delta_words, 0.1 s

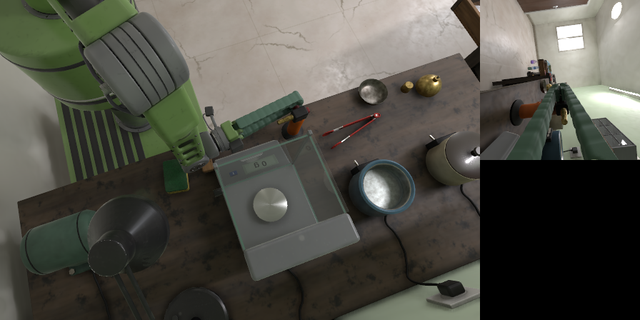R 141 736 391, 88 -1 48, -2 -100 1, 0. Camera 860, -1 96 29, 100 1 0

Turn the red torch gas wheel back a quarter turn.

R left 1 down 3 away 2 tipaway 2 tipright 2 open 12
